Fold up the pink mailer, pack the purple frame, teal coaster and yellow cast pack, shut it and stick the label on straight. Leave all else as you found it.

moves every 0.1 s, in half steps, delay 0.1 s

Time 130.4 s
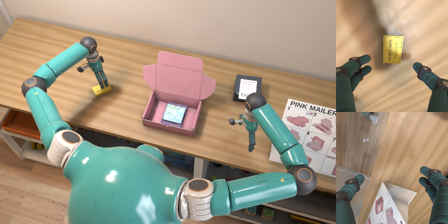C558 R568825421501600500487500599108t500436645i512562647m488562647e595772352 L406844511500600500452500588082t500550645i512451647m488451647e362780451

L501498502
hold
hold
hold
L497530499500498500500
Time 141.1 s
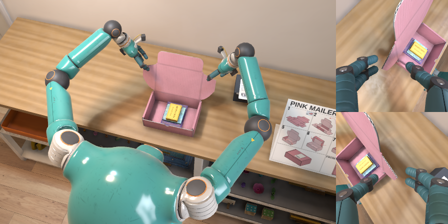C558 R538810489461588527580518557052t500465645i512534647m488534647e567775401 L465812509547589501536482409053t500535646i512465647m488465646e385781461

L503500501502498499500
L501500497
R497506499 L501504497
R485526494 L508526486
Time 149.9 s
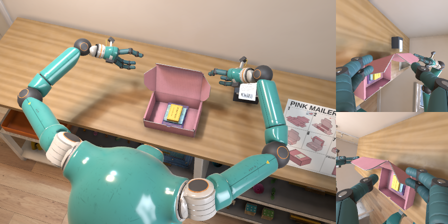C558 R543804480431555546560580495052t500465645i512534646m488534646e583791379 L454806505588547505547413484074t500546645i512455647m488455646e355789445

R511504503494508517500
hold
hold
hold
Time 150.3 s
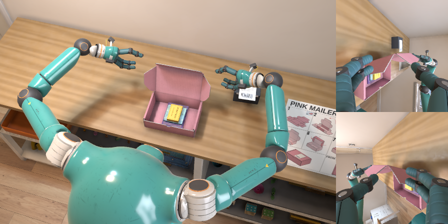C558 R546805480426547548547587487052t500465645i512534646m488534646e582793379 L454806505588547505547413484074t500546645i512455647m488455646e355789445

hold
R471522509481500511500t500492500i500508500m500508500 L529522495477498499500
R444542518463500521500t500489500i500511500m500511500 L560542489454498500500
R436536520461500517500 L568536487455500505500
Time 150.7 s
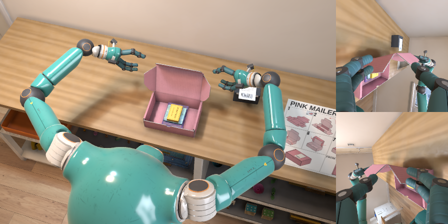C558 R540809482422548541540588475063t500459645i512540646m488539646e579794384 L461811503588547498547412500074t500546645i512455647m488455646e361792449

R440512511469500506500i500505500e477484536 L560514480466500510500
R446502498477500504500e487486521 L548504471475500509500
R450504489483500507500 L539504467481500504500
R456510483493500508500m500500501 L531508462489502497500
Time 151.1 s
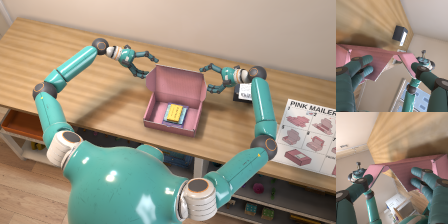C558 R526812482419550531535583458073t500454645i512545646m488545646e575792389 L472813496586550487552417519074t500546645i512455647m488454646e369792453

R460510474507498508500m500500501 L523508460500502491500
R470512459524494502500 L507512450520504487500
R477514446539490496500 L493514442536508482500
R481514442546488492500 L487516441543512483500
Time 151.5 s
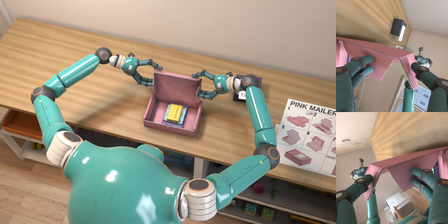C558 R520814472418543537537590478075t500453645i512545646m488546647e579800380 L473816485590543491543410501075t500546645i512455647m488455646e362796448

R481518442548486491500 L486520442547514485500
R483526445546484488500t500501500 L488526445548516487500i500501500
R483532450545484486500m500498500 L490532449547516490500m500501501
R484538451545484486500i500499501 L489538451547514490500
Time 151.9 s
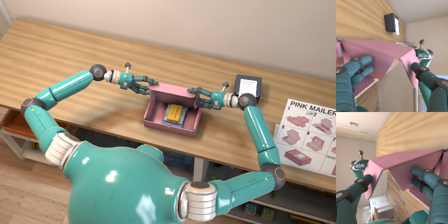C558 R518819462418538542546588510075t500453645i512546646m488545647e583810365 L470821474592539494535412468075t500546645i512454646m488455647e353802439

R484544454546488484500i500498501m500499500 L490542453547512490500
R485548458548490483500e495542438 L492548457550508490500i500502501e475538452
R487548461546494484500i500497501 L493548463548504491500m500500499e478534453
R492538473532502484500 L494538473538498499500
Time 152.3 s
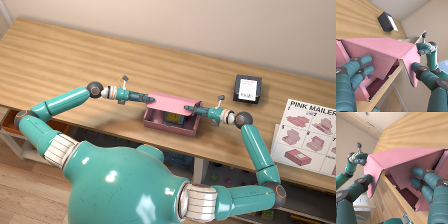C558 R515828452420533550556572542075t500453645i512547646m488545647e582818351 L467830465594534503527428437075t500547645i512454646m488455647e347809428

R495526482520508482500t500502501i500496501 L495526482528492505500i500503500
R499518487514510483500i500495501 L495520487520490507500t500499500i500503500
R500516488512510484500i500496500 L493516488517490506500i500501500
R501510493t500501500i500499500m500499500 L496506493512494505500i500499500e492488498
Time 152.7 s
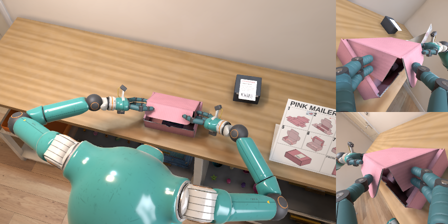C558 R515832449428536560567558546072t500454646i512543647m488545647e583818344 L466834462592536516535442427074t500547645i512456647m488455646e343805427

Rt500500499i500501499m500501500 Lt500498501e498494501
Ri500502499m500501500
hold
R500500500 L500502500
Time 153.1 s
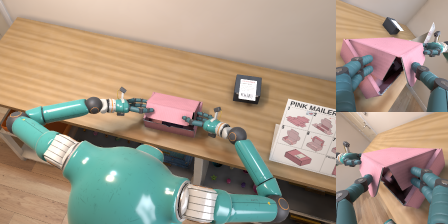C558 R515833449429536560568558545074t500453645i512544646m488545647e584818343 L466834462591537517536443426074t500546646i512455647m488455646e343804427

Lt500499500i500498500m500499500
L494480506500504500500t500509500i500490500m500490501
L482450513498508501500t500518499i500484500m500484500
L489438522497516502500e497466515
L512448530497526502500t500509499e525520525
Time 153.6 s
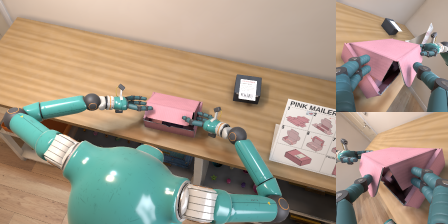C558 R515833449429536560568558546074t500453645i512545646m488545647e584818344 L463828463592538513534443425097t500558646i512444647m488444647e342796429

L542470538493534499500t500502500m500497500
Rt500502501 L574496546491542500500t500499500
L593518547492546502500
L596522545493544504500
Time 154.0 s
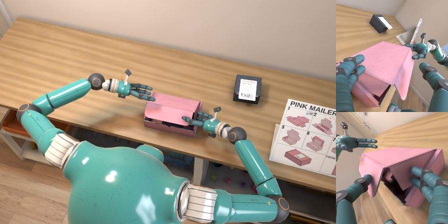C558 R515833449429536560568558545074t500453645i512545646m488545647e584818344 L475823472591537484512439422106t500562645i512440647m488439647e363809443

L584522540493540504500
L573520537495534503500
Rt500503500 L565518535495530503500
L548514524497522502500
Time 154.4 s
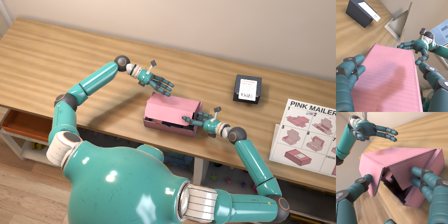C558 R515833448429536560568558546074t500453646i512545646m488545647e584818344 L492827480582536456489435425105t500562645i512439647m488439647e395809455

L522506511
L502504503501500502500
hold
hold
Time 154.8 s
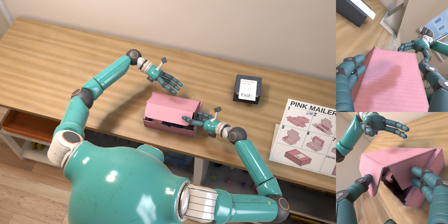C558 R515833448429536560568558546074t500454646i512545646m488545647e584818344 L497828482578536450484434427105t500562645i512439647m488439647e401808456

Rt500502499
L503504501
L517526493
L533550486
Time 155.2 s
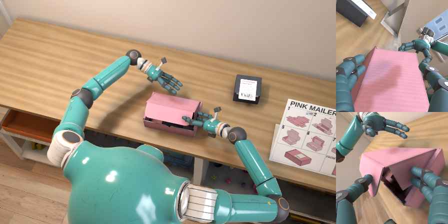C558 R515833449429536560568558546073t500454645i512545646m488545647e584818344 L498831481579537450484434427105t500562645i512439647m488439647e402809456

Rt500502500 L539556483498500501500
R500500500503500498500 L533548481
R499498498514504492500 L517530477494498501500
R499496494527508487500 L500510475491498500500
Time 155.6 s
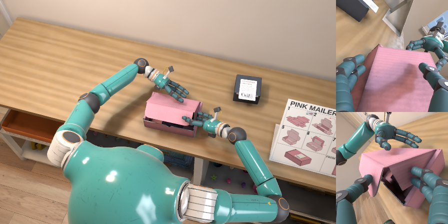C558 R515832449430535563570554547074t500454645i512545646m488545647e584819342 L505841477578536449485432428105t500562645i512439647m488439647e407814453

R497498495533508486500t500502501 L496498484
R498502497533506486500 L498500492
R500512504530504488500 Lm500503500
R502520512527502492500 L501502497501502502500m500504501
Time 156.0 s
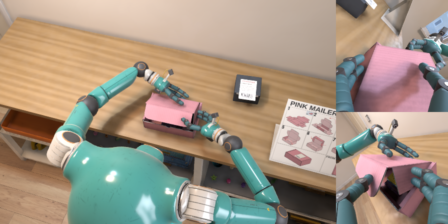C558 R515833448437525573576535554073t500454646i512545646m488545647e581823337 L504840475579535449485431429106t500562645i512439647m488437646e405815453

R505522518518500495500 L501502497503502501500m500504501
R506522522508500498500 L499502498503502501500m500504501
R507520526500502500500 L499502498503502501500m500505501
R507518526496502500500t500503500 Lm500505501
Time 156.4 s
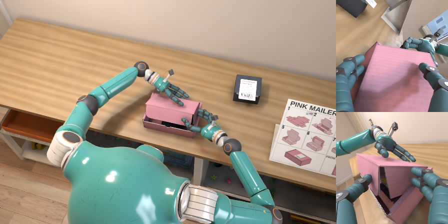C558 R516836452437520575577529557075t500452646i512545646m488545647e578827338 L504841474578537449484433428106t500562645i512439647m488437646e405815453

R505512518495502498500 L502500499500502500500m500506501
Rt500505500
Rt500506500 Lm500506501
Rt500507500
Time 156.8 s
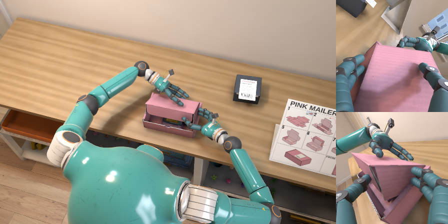C558 R516838454437522574577531556076t500451645i512545646m488545647e578827339 L504841474578537449484433427106t500562645i512439647m488438646e405815453

R502502503501500497500 L501500497500500500500m500506501
R502504503498498485500t500508500 L500502496505504502500m500507502
R501504502493496472500 L499502494511506503500e498486508
R502504499492496465500t500508500 L501502493512508505500
R502504499494498464500 L500504491514508504500m500508501
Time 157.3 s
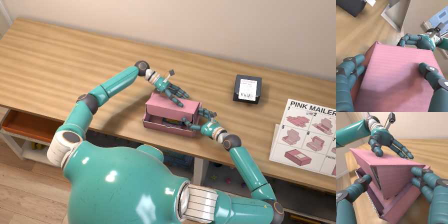C558 R516838453438533572579521558075t500453645i512545646m488545647e582821343 L504841474576541449483437424106t500562645i512439647m488438647e405812454

R500504500492498465500 L500506491515508506500m500508501
R500500500492500465500 L500506491515508506500
R500498500491502464500 L500506491516508505500
R500496500492504465500 L501506490516506505500
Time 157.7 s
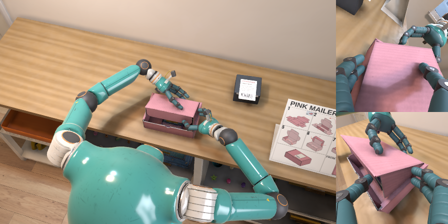C558 R516840452448551568581504558073t500454645i512545646m488545647e583818349 L504842473571549450481445419106t500562645i512439647m488439646e405811455

R500498496499504469500 L500506491516506505500
R498502492504504475500 L500508491515506503500
R500502496504504486500 L501506493511504503500t500500501
hold
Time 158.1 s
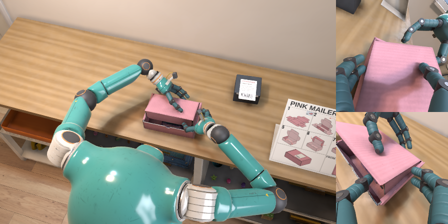C558 R515841451462561569582487557073t500455646i512545646m488545647e582818351 L504843472568556453479453414105t500562645i512439647m488440647e404809456

Rt500505500 L500504496
L500504496502502499500m500505501
Lm500504501
Lt500501500
R499498503500500500500t500504500 L498506497503502501500m500504501
R494496497498498501500 L494508490510502501500t500501499m500504501
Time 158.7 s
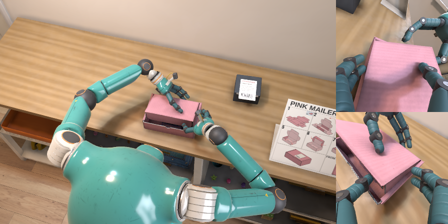C558 R515841450462562569582487556073t500455646i512545646m488545647e582818351 L504843472568557453479454414104t500561646i512439647m488440647e404809456

R491496491 L490510483515502503500
R493496495 L490510483517502502500m500503500
R499496498500500500500e505492502 L495512487518504504500m500502500
R501490490t500504500 L499514489522506506500
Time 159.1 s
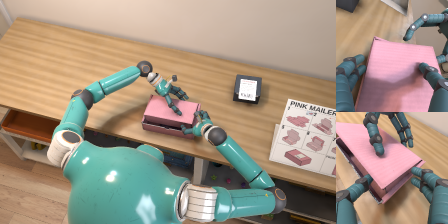C558 R514841448461562568581488558073t500454646i512545646m488545647e583817351 L502844469567562458479462410104t500561645i512439647m488441647e400809456

R509484479499498503500 L500516491525506507500
R536470478499490503500 L499516489527506508500m500502500
R563460481497482502500 L500516491526506506500t500501500m500501500
R576454480496476500500t500499500 L502516495521502504500
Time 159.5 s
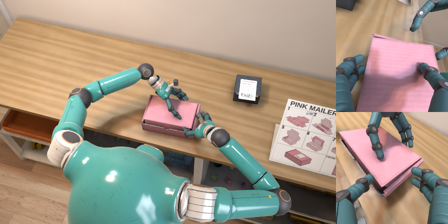C558 R519837444457563565577489562070t500457646i512545646m488545647e590807345 L502847468562572467477477406105t500563645i512439647m488441647e398806457

R582456479493472495500t500497500 L500518496515502503500
R584464474486464478500t500496500 Lm500499501
R584472466479454463500 L498502501t500500501m500499500
R581480461476448454500 L496476509m500499500
